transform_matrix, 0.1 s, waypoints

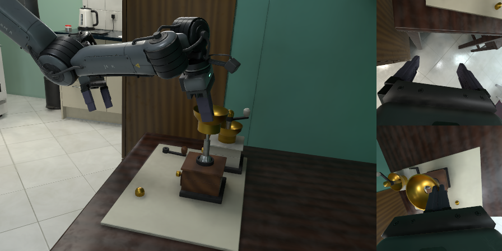R 648 -288 1018, 30 14 -94, -32 -92 -24, 5. L 315 149 885, 34 -33 -88, -45 -88 15, 94. Camera 508 -1046 1281, 11 93 -36, 99 -9 8
right matrix: 0.900 -0.315 0.301 0.648 -0.368 -0.919 0.138 -0.288 0.233 -0.235 -0.943 1.018; gripper: 0.005
left matrix: 0.824 -0.454 0.338 0.315 -0.350 -0.878 -0.326 0.149 0.445 0.151 -0.883 0.885; gripper: 0.094

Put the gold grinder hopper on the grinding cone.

right matrix: 0.907 -0.290 0.305 0.652 -0.346 -0.927 0.148 -0.263 0.240 -0.239 -0.941 1.015; gripper: 0.000
left matrix: 0.824 -0.455 0.337 0.315 -0.351 -0.878 -0.327 0.148 0.444 0.151 -0.883 0.885
